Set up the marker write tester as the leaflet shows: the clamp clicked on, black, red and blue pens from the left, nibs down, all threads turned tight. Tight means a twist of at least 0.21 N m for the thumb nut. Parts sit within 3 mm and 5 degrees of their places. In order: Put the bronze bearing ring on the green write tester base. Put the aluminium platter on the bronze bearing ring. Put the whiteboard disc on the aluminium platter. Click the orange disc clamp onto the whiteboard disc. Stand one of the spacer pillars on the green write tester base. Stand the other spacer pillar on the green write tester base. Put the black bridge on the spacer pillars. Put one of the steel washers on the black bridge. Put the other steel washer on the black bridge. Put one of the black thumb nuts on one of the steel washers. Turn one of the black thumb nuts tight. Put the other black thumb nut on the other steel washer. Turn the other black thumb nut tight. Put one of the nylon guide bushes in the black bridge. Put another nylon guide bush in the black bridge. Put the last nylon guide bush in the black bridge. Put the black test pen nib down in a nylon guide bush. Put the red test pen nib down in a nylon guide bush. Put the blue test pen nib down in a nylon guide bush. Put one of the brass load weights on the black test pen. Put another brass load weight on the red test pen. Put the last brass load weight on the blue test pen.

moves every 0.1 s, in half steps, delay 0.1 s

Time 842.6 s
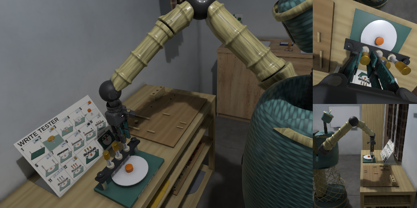C532 R443656437500600500448500414023e538536476

R500500500
hold
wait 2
R501500498500500500517
hold
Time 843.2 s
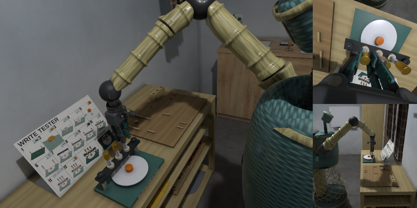C532 R443656437500600500448500414023e538536476

hold
hold
hold
hold
R500492500500500500504
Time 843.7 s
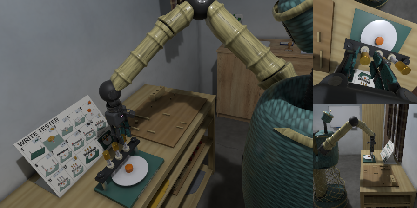C532 R443656437500600500448500414040e538536476

R500482500
R500468500
R499454498
R488442491e512488495
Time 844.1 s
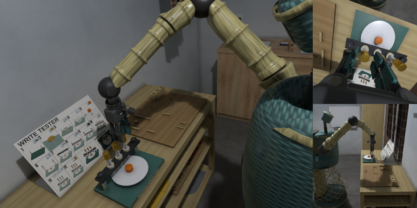C532 R443650437500600500448500414044e540534475

R476436481e503490488
R469442475e493494480
R468452473
R469462475
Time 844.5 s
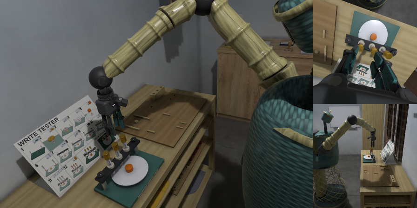C532 R437637432500600500448500414044e540532472

R475472479
R479484484
R483490487
R490498491
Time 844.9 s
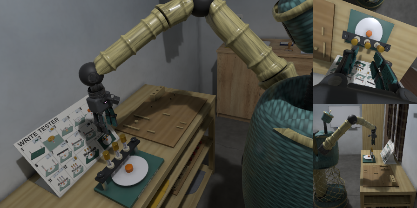C532 R432633428500600500448500414044e537532468

R495500495
hold
R500500500
hold
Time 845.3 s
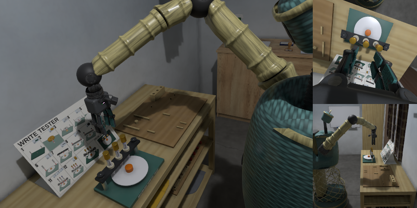C532 R431633428500600500448500414044e536533467

hold
hold
hold
hold
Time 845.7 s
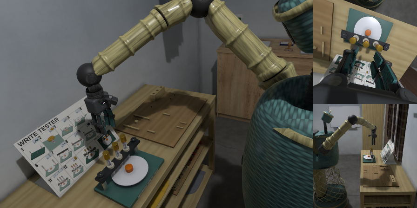C532 R431633428500600500448500414044e536533467

hold
hold
hold
hold
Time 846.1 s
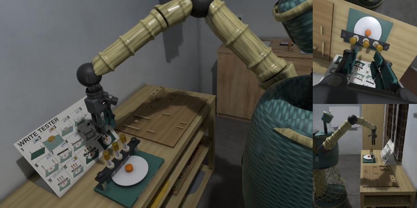C532 R431633428500600500448500414044e536533467

done
